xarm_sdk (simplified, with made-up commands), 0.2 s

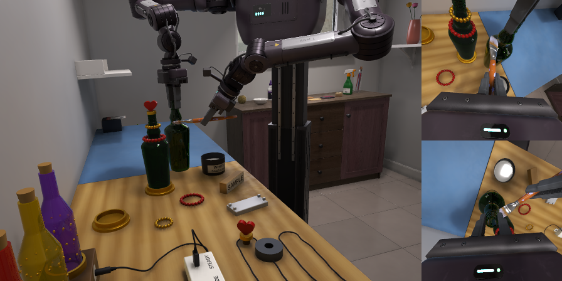R 330 -289 266, 0 -1 -100, 33 94 -1, 26. L 327 -173 215, 3 -65 -76, -94 -27 20, 10. Base. Camera 1203 327 429, -84 -47 -27, -47 88 -6
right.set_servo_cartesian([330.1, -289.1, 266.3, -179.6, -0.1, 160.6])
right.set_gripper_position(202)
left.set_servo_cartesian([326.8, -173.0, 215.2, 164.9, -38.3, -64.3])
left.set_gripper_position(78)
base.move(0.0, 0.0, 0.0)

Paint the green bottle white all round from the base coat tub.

right.set_servo_cartesian([330.3, -288.3, 268.4, -180.1, -0.1, 157.1])
right.set_gripper_position(0)
left.set_servo_cartesian([326.1, -173.1, 215.4, 164.8, -38.4, -64.6])
left.set_gripper_position(0)
base.move(0.0, 0.1, 0.0)
